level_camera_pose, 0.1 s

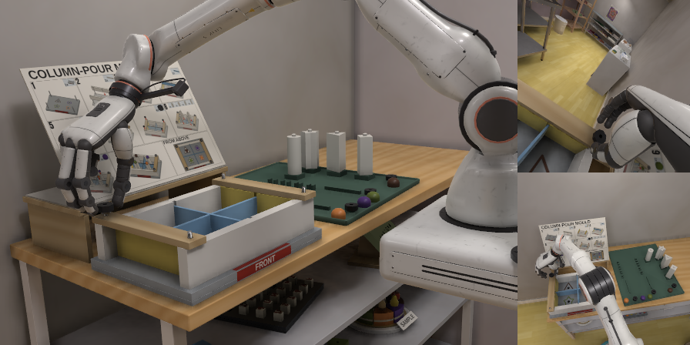R -298 290 1034, -3 100 -4, -63 -5 -78, 42, tips 22 35 177, 33 98 178, 9 98 178, -14 57 94, -31 56 84. Base. Camera 426, -1 23 97, 100 4 0
R425573509497600496437495422042t500500500i500500500m500500500r500500500l500500500 B500500500

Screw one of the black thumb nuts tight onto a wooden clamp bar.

R424572500496600496437494422042
